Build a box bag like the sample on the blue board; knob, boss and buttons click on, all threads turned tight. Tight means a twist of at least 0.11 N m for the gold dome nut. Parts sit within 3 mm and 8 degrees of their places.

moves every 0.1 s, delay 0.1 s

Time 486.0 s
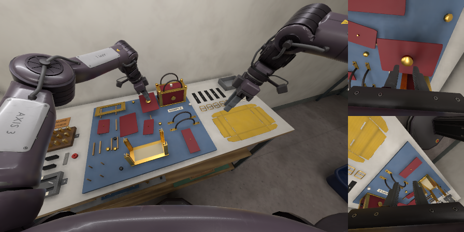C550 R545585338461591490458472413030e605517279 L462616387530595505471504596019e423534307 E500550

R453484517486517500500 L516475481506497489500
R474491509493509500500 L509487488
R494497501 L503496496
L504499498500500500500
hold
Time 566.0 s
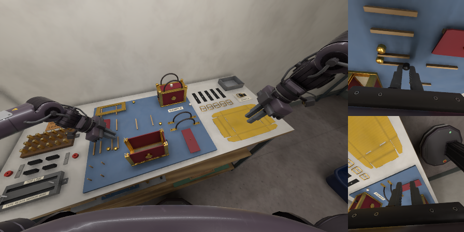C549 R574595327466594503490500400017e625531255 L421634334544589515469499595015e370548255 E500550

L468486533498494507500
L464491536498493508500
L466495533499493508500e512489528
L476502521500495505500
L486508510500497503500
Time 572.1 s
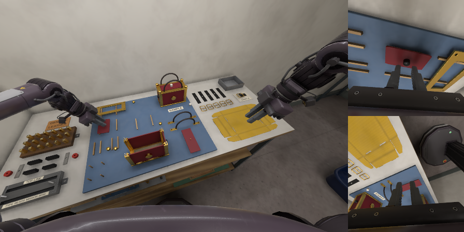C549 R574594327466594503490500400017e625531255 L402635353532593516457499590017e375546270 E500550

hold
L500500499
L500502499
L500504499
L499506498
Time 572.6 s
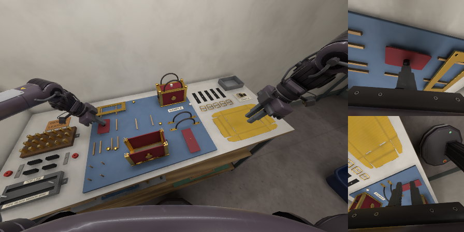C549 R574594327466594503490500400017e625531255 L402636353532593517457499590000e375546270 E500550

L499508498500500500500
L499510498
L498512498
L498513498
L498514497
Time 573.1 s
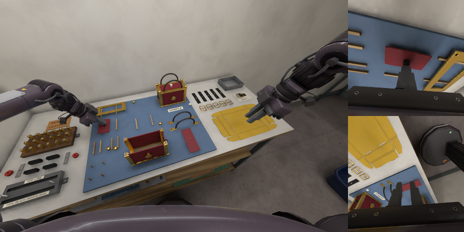C549 R573594327466594504490500400017e624531256 L401636355532593518457498590000e375546272 E500550

L497515497
L497516497
L497518497
L497519497
L497520497
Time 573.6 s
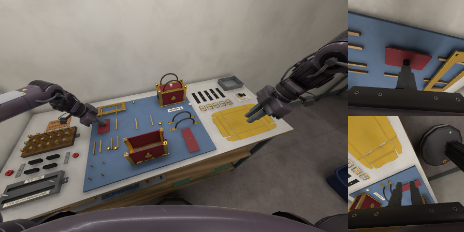C549 R573595328466594504490500400017e624531257 L401637355533593518457497590000e374547272 E500550

L497522497
L498502501500500500500
R497500502
hold
hold
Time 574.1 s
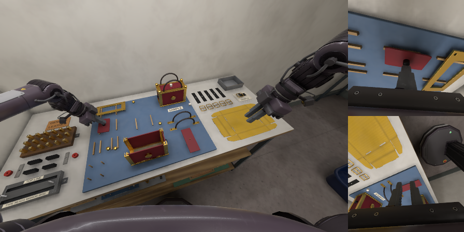C549 R573595328466594503490500400017e624530256 L401636355533593518457498590000e375546271 E500550

hold
hold
L499499497
L500496497499500500525
L500495498
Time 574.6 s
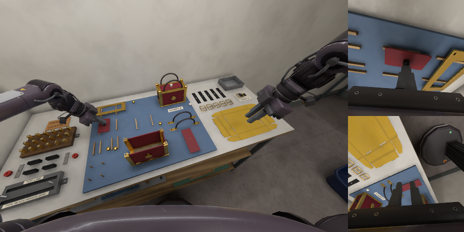C549 R573594327466594503490500400017e625531255 L401636354533593518457498590000e375546270 E500550

hold
hold
hold
hold
L500500499
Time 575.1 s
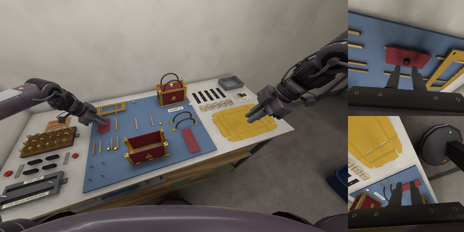C549 R573594327466594504490500400017e625531255 L401635354533593518457498590025e375546270 E500550

L500503499
L499506499
L498508498
L498507498500500500475
L499504498
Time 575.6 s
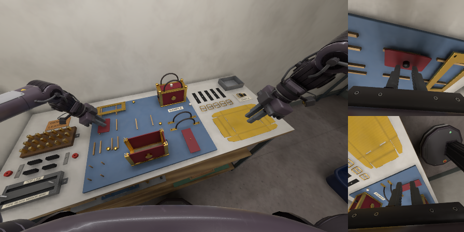C549 R573594327466594503490500400017e625531255 L401638354533593518457498590025e375547270 E500550

hold
hold
hold
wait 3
L501496499
L501491499
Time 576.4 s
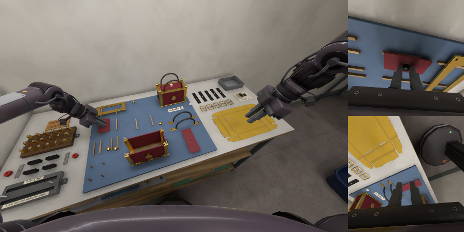C549 R573594327466594503490500400017e625531255 L401639354533593518457498590015e375547270 E500550

L500484499
L500481498
L500483499
L500488499
hold
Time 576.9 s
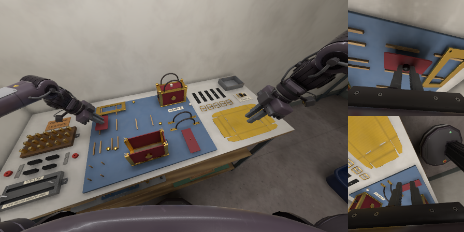C549 R573594327466594503490500400017e625531255 L401631354533593518457498590015e374545268 E500550

hold
hold
B500500505
B500500517
L500499499 B500500535
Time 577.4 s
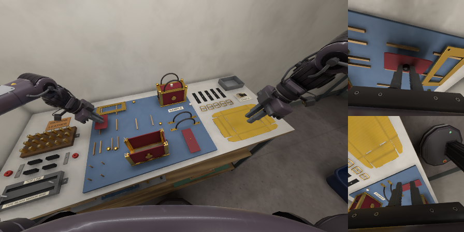C549 R573594327466594503490500400017e624531256 L401630354533593518457498590015e374545267 E500550

B500501550
B501501559
B501501562
B500501559
B500501550
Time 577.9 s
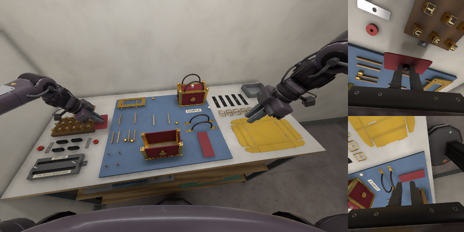C550 R573594327466594503490500400017e625531255 L401630354533593518457498590015e375545268 E500550

B500500536
B500500519
hold
hold
hold
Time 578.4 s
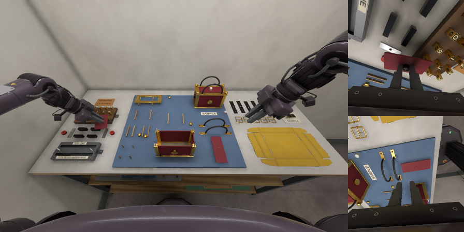C549 R574594327466594503490500400017e625531255 L401630354533593518457498590015e375545269 E500550

hold
hold
R495498499501499500513 L505497498499499499500
R488496499502498500500 L512493497497498497500
R478493499503496500500 L522488494493496494500
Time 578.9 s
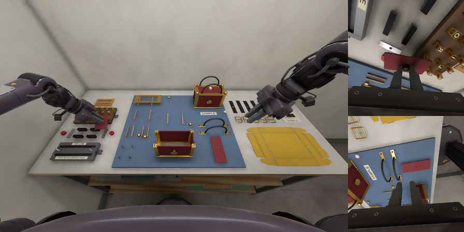C549 R572594327466594504491501400017e625530255 L402629354534593517456500590015e375545269 E500550

R468490500504494500500 L532484492489494491500
R457486501505491499500 L543478490486493489500
R448483501507489499500e484478520 L551474489483492488500
R444483500507489499500e481476522 L555472488480491487500
R443482500507489499500e478476524 L556471487479491487500e516493523
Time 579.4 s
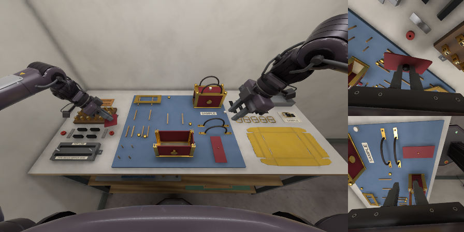C549 R549587328467594508507511401030e618521264 L424618349550587499448531579015e379543277 E500550

R442482500508489500500e474476525 L557470487478492488500e517489522
R442481500508489500500e470477525 L557469487477492490500e518488522
R442481501508489499500e465477526 L556469487477493491500e519493522
R442482501508489499500e461478525 L556469487477493491500e519499521
R443482501507488499500e459479523 L555470487476494492500e519500520
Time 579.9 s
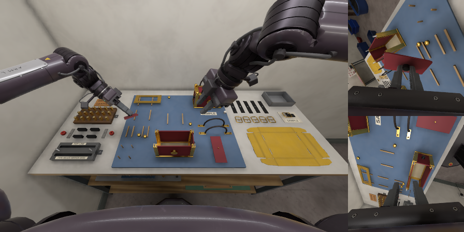C550 R517578329467593514528524407030e600507277 L456602342567569474447570549015e388539287 E500550

R446482501507489499500e458482519 L551471488477495493500e520503520
R454485500506491499500 L544475490480497494500
R464488500505493499500 L535480491484498496500
R476492500504495499500 L525486493489498498500
R487495499503497500500 L515492495494499498500
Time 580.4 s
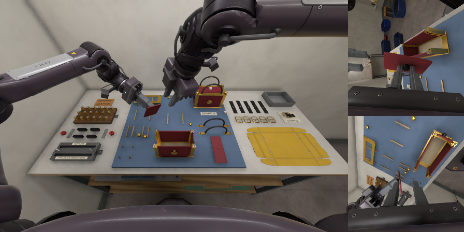C550 R491570330467593518545532417030e582500284 L480588337576549456453587515015e396542295 E500550

R495497498 L507496497497500499500
R499498499 L503498498
hold
hold
hold
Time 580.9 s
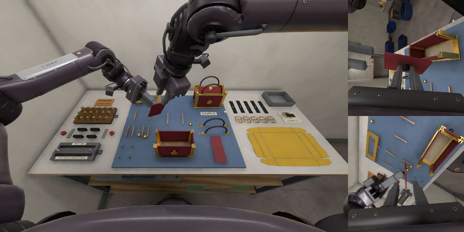C550 R488569330467592519546534418030e581500285 L482587336576546455453588511015e397543295 E500550

hold
R502499498
R503499498 L502500498
hold
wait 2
R500502500
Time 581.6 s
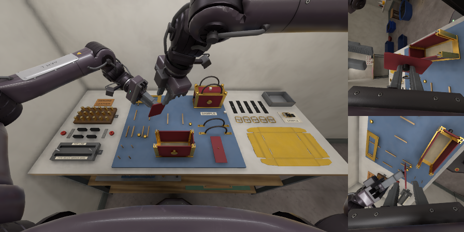C550 R489569330467592519546534418030e581500285 L482587336576546455453588511015e397543296 E500550

R498506500
R496511501
R494516502500501501500
R492519503e492506509
R493518503
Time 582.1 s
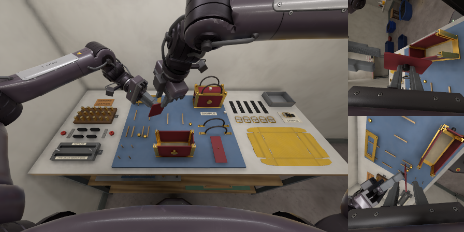C550 R486575331466592520545534418030e579502288 L482587336576546455453588511015e397543296 E500550

R495513502
R498507500500500501500
R500503499
hold
hold
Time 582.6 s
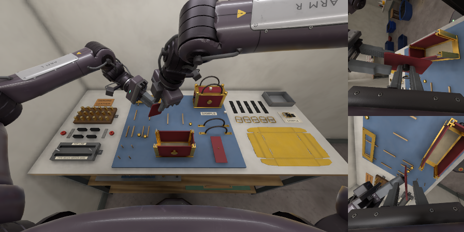C550 R484580332466592520545534418030e578504290 L482587336576546455453588511015e397543295 E500550

R501499499500500500470
hold
hold
hold
hold
